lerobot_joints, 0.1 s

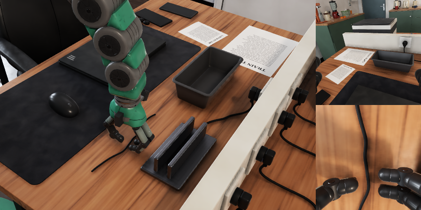R joints 32 12 -22 27 54 15 10, 539 -372 10, 0 0 -100, 52 -85 0, 24, tips 0 -21 130, 12 20 131, -12 20 131. L joints 11 5 7 36 -58 -19 90, 654 89 296, 77 -59 -22, -63 -76 -16, 126, tips 0 75 145, 12 -74 147, -12 -74 147. Camera 263 -937 683, 41 64 -65, 86 -50 5
{"right_j1.pos": 31.8, "right_j2.pos": 11.7, "right_j3.pos": -21.7, "right_j4.pos": 26.6, "right_j5.pos": 54.1, "right_j6.pos": 14.7, "right_j7.pos": 10.4, "right_grip.pos": 19, "right_thumb_x.pos": 0.0, "right_thumb_y.pos": -21.2, "right_thumb_z.pos": 129.9, "right_index_x.pos": 11.5, "right_index_y.pos": 20.0, "right_index_z.pos": 130.8, "right_middle_x.pos": -11.5, "right_middle_y.pos": 19.5, "right_middle_z.pos": 130.7, "left_j1.pos": 11.1, "left_j2.pos": 5.4, "left_j3.pos": 6.7, "left_j4.pos": 36.0, "left_j5.pos": -58.5, "left_j6.pos": -18.6, "left_j7.pos": 89.9, "left_grip.pos": 100, "left_thumb_x.pos": 0.0, "left_thumb_y.pos": 75.2, "left_thumb_z.pos": 145.4, "left_index_x.pos": 11.5, "left_index_y.pos": -74.1, "left_index_z.pos": 146.5, "left_middle_x.pos": -11.5, "left_middle_y.pos": -74.1, "left_middle_z.pos": 146.5}

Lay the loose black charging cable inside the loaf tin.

{"right_j1.pos": 31.8, "right_j2.pos": 12.0, "right_j3.pos": -21.5, "right_j4.pos": 26.6, "right_j5.pos": 54.1, "right_j6.pos": 14.4, "right_j7.pos": 10.2, "right_grip.pos": 19, "right_thumb_x.pos": 0.0, "right_thumb_y.pos": -21.4, "right_thumb_z.pos": 129.4, "right_index_x.pos": 11.5, "right_index_y.pos": 19.8, "right_index_z.pos": 130.9, "right_middle_x.pos": -11.5, "right_middle_y.pos": 19.7, "right_middle_z.pos": 130.9, "left_j1.pos": 11.1, "left_j2.pos": 5.4, "left_j3.pos": 6.7, "left_j4.pos": 36.0, "left_j5.pos": -58.5, "left_j6.pos": -18.6, "left_j7.pos": 89.9, "left_grip.pos": 100, "left_thumb_x.pos": 0.0, "left_thumb_y.pos": 75.2, "left_thumb_z.pos": 145.4, "left_index_x.pos": 11.5, "left_index_y.pos": -74.1, "left_index_z.pos": 146.5, "left_middle_x.pos": -11.5, "left_middle_y.pos": -74.1, "left_middle_z.pos": 146.5}
